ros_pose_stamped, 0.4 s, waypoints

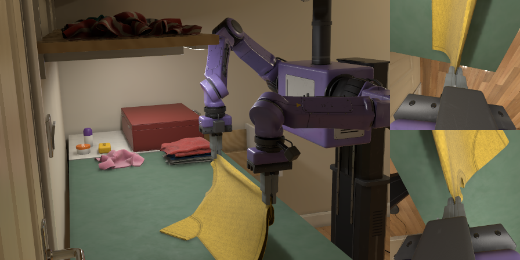R 439 37 972, 0 0 -100, 100 -3 0, 4. L 448 451 971, 1 -1 -100, -100 2 -1, 4. Base. Camera 921 1479 1398, -27 -94 -22, -96 28 -4
right_pose: {position: {x: 0.4391, y: 0.0375, z: 0.9721}, orientation: {x: -0.716, y: -0.698, z: 0.002, w: 0.000}}
right_gripper: {position: 0.0038}
left_pose: {position: {x: 0.4481, y: 0.4510, z: 0.9705}, orientation: {x: -0.701, y: 0.713, z: -0.006, w: 0.000}}
left_gripper: {position: 0.0045}
base: {forward: 0.0000, left: 0.0000, turn_left: 0.000}

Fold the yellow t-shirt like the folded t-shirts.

right_pose: {position: {x: 0.4017, y: 0.0307, z: 1.0305}, orientation: {x: -0.713, y: -0.701, z: 0.002, w: 0.000}}
right_gripper: {position: 0.0060}
left_pose: {position: {x: 0.4133, y: 0.4422, z: 1.0309}, orientation: {x: -0.701, y: 0.713, z: 0.000, w: 0.001}}
left_gripper: {position: 0.0066}
base: {forward: 0.0001, left: 0.0000, turn_left: 0.000}
